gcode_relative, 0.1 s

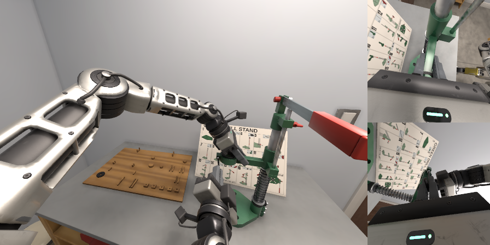R 448 55 237, 100 9 2, -7 62 78, 4. L 537 -21 243, 7 -67 -74, -100 -9 -1, 20. Base. Head 22 20. Camera 126 36 511, 87 36 -34, 38 -92 0

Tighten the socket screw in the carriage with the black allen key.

T1 G91 G1 X-0.1 Y0.2 Z-0.6 A11.2 B1.0 C0.2 S0.0
T2 G91 G1 X0.0 Y0.0 Z0.0 A0.0 B0.0 C0.0 S0.0
